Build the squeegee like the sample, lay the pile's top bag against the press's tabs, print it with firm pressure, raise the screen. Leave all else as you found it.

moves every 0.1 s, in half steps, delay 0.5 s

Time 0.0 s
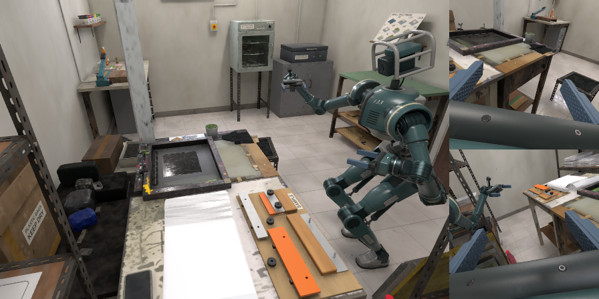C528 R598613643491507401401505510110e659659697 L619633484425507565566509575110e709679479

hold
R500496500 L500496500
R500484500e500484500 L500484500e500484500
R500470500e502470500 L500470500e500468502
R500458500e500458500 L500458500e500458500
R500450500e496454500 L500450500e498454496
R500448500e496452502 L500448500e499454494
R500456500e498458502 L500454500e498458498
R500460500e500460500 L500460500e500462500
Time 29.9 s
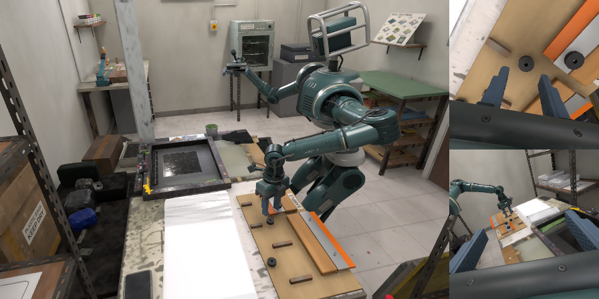C528 R510583620485507401401505515110e574629670 L535661436500600500581500558042e604578425

L500530500
L500516500
hold
L500508500
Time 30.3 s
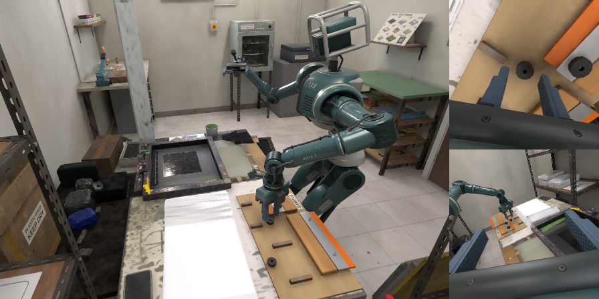C528 R510583620485507401401505515110e574629670 L535669436500600500581500558042e602581424

hold
L500508500500500498460
L500508500500500498460
L502508502502500496461
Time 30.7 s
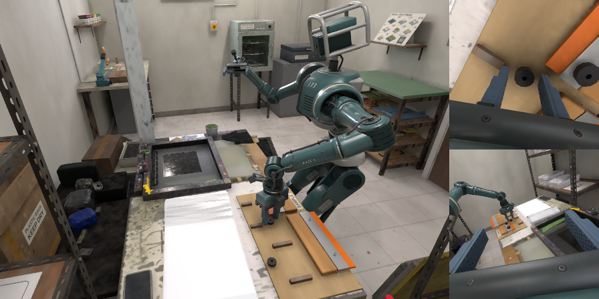C528 R510583620485507401401505515110e574629670 L535672436499600500581501558042e601582424

hold
hold
L504506502
hold
hold
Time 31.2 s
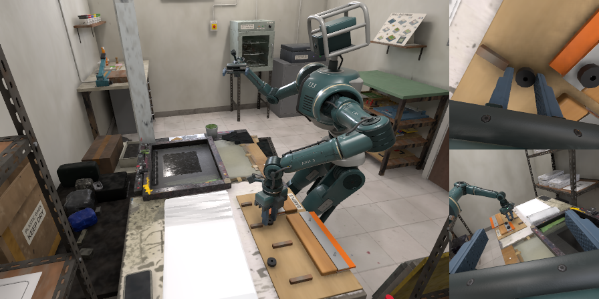C528 R510583620485507401401505515110e574630670 L535672436499600500581501558025e600583424

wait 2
L504502502
L504476502
L508448501500498500500
L533440496500488500500e537448508
L565454493500476500500e553430516
L598478489500462500500e568416526
L618496487500454500500
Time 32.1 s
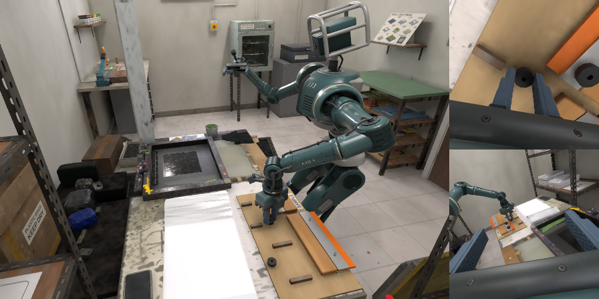C528 R510583620485507401401505515110e574630670 L535669436500600500581500558025e601582424

L622504488502454500500
L616504487500456498500
L592504490500464498500
L563502493500476500500
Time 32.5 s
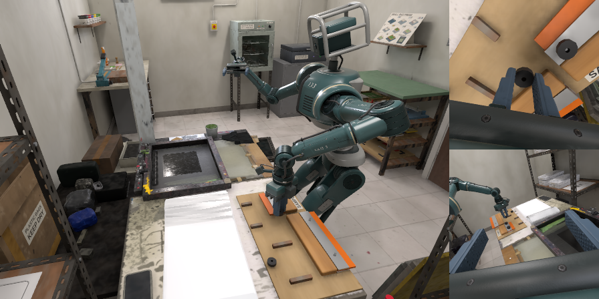C528 R510583620485507401401505515110e574629670 L549661435500600499569500572025e612567428

L533502496500488500500
hold
hold
hold
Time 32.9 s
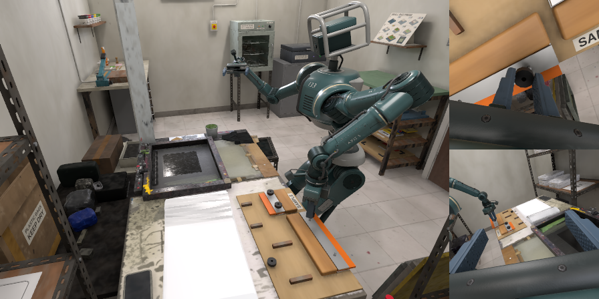C528 R510583620485507401401505515110e574629670 L573661432500600500542500591025e625553437

hold
L500500500
L492500503
L475502509
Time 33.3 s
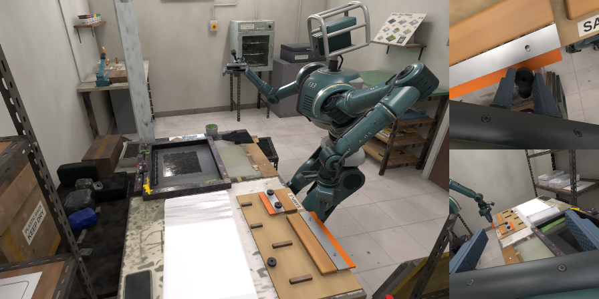C528 R510583620485507401401505515110e574629670 L577662432500600500537500593025e627551438

L464502512
L469504511
L479508508
L492512503
L498512502500514500500
L500510500500540500500
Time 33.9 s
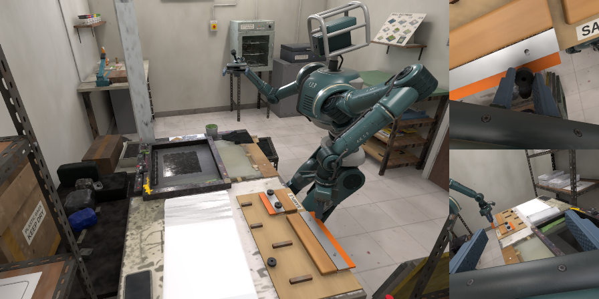C528 R510583620485507401401505515110e574629670 L573662433500600500538500593025e624553437

L500510500500560500500
L500510500500570500500
L500512500500558500500
L500516500500536498500
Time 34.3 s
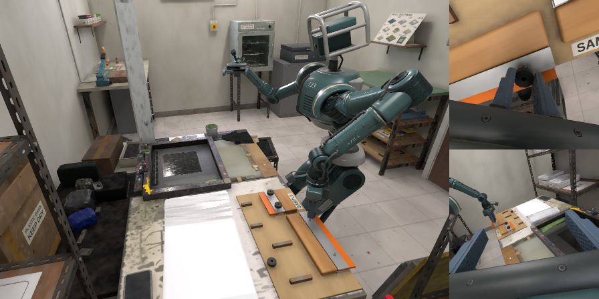C528 R510583620485507401401505515110e574629670 L570664435500600500539500592025e621555435

L502518500502542498500e499516492
L502518500502576498500e503518492
L502518500500602498500
L504518500500608498500
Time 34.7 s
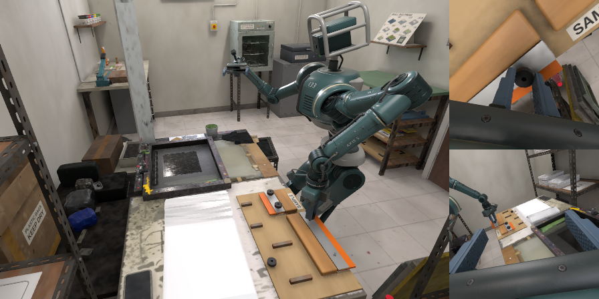C528 R510583620485507401401505515110e574629670 L570665434499600499575501566025e621556434

L504518500500610496500
L504518500500612496500
L504518500500612496500
L506518499500610496500e501514494
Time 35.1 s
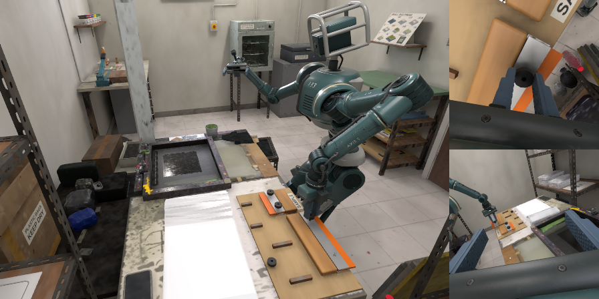C528 R510583621485507401401505515110e574629670 L569665434499600500597501526025e623557434

L506518499500610496500e501516494
L506518499500610496500e499512494
L506518497500612496500
L508518497498610496500
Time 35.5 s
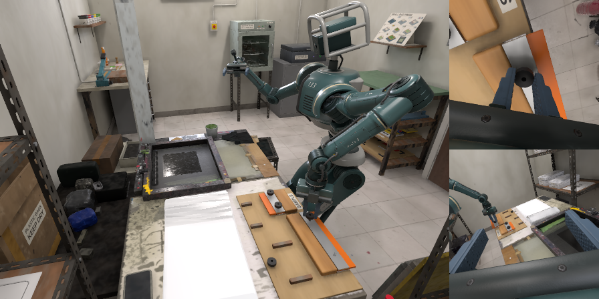C528 R510583621485507401401505515110e574629670 L569665435499600499584501446025e623558434

L509518495498610498500
L507518495498612496500
L507518495498610496500
L507518495498610496500e499512494
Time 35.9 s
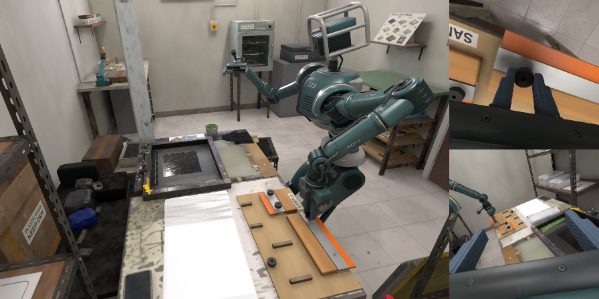C528 R510583621485507401401505515110e574630670 L569665435499600500505500400025e624559433

L507518493498610498500e501514494
L505518492498610498500
L505518492498610498500
L505518492498612498500
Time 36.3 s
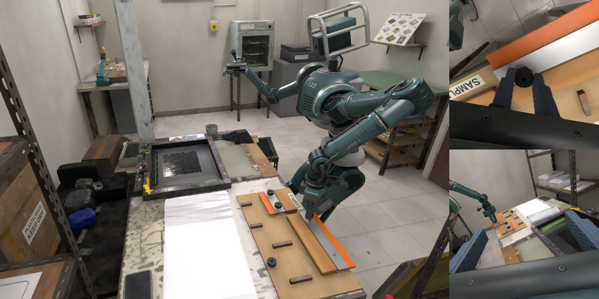C528 R510583621485507401401505515110e574630670 L569665435499600500429500430025e624560433

L505518492498612498500
L503518490498610498500
L503518490498610498500e497512494
L501518492498610500500e501514494
